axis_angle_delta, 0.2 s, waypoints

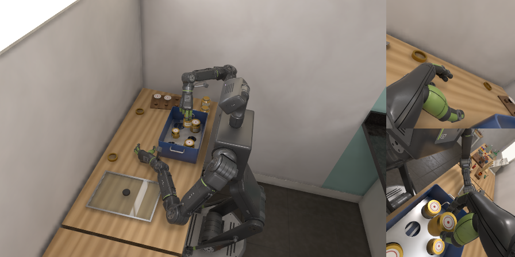R 285 -233 234, 0 1 -100, -19 98 1, 39, tips 14 17 125, 23 71 125, 6 70 125, -10 43 56, -22 42 51. L 492 -75 69, 18 -93 -31, -98 -19 -1, 76, tips 15 -1 124, 23 -92 126, 6 -93 125, -10 -40 66, -22 -39 60. Base. Camera 88 1067 1348, 9 -73 -68, -98 -20 9

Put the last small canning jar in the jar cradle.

right position: -2.4 -1.2 -1.0; rotation: 0.00 0.04 1.00 13.0; gripper: 2.4; thumb: 0.2 3.1 -0.8; index: -0.1 -1.6 -0.4; middle: 0.0 -1.6 -0.6; ring: 0.0 -0.1 0.0; little: 0.1 0.0 0.0
left position: 0.0 0.0 0.0; rotation: -1.00 0.04 0.08 0.1; gripper: 7.6; thumb: 0.0 0.0 0.0; index: 0.0 0.0 0.0; middle: 0.0 0.0 0.0; ring: 0.0 0.0 0.1; little: 0.0 0.0 -0.1
base: 0.0 0.0 0.0
